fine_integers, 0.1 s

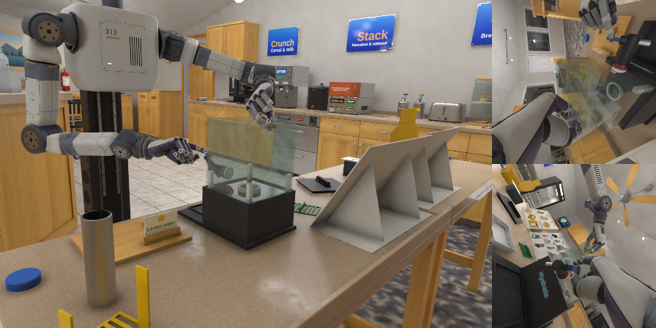R 479 33 934, 77 21 -60, 33 68 65, 0, tips 33 78 94, 29 112 121, 5 40 64, -10 38 58, -22 38 54. L 647 186 1072, 74 0 -67, 0 100 0, 0, tips 15 -40 124, 24 -52 125, 7 -52 125, -10 -40 60, -21 -40 55. Camera 1266 -517 1174, -70 68 -23, 69 72 4
47859,3271,93372,7857,21643,6559,0,3320,7798,9394,2919,11193,12066,513,4003,6396,-999,3781,5831,-2221,3762,5440,64650,18567,107182,-44,23016,7,0,1546,-4021,12390,2372,-5238,12451,707,-5231,12524,-962,-4001,6042,-2073,-4040,5452

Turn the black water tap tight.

47977,1167,90977,7874,21633,6575,0,3317,7871,9446,2852,11137,12098,513,4005,6387,-1006,3785,5828,-2200,3769,5432,64653,18536,107178,-50,23023,18,0,1911,-6888,10994,2053,-4008,11885,476,-3778,11722,-966,-3999,5827,-2077,-4009,5324
